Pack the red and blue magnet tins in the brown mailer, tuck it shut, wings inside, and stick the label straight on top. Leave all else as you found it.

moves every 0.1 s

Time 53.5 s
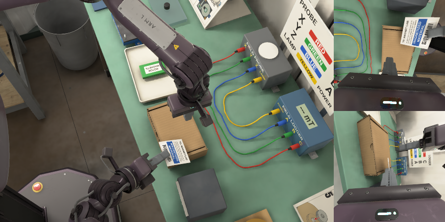C565 R503758338570538561538409513000e466691233 L517754362500600500406500465000e460650396

R503502547499498500500e508511536
R502502540500498500500e506507531
R502501527
R500500515
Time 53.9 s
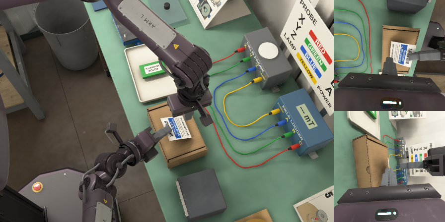C565 R504759356569538562538409515000e467695247 L517754362500600500406500465000e460650396

hold
hold
hold
hold
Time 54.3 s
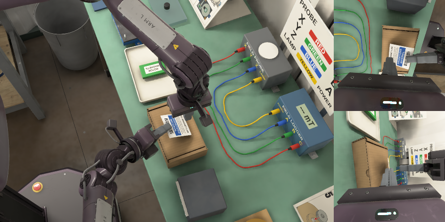C565 R504759357568538562538409515000e467696248 L517754362500600500406500465000e460650396

hold
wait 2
R499499499
hold
hold
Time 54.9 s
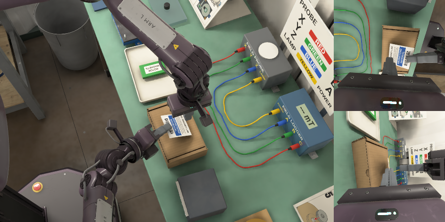C565 R504759357568538562538409515000e467696247 L517754362500600500406500465000e460650396

hold
R499504500500499500500 L498502500
R499509500 L498505500
R498513501 L497509499
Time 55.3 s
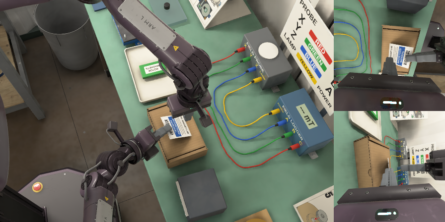C565 R504762357568538563538409515000e466696248 L517756362500600500406500465000e460650396

R498514501 L496513499501500501500
R498510500 L496517499
R498506500 L496518499
R499502500 L496519500
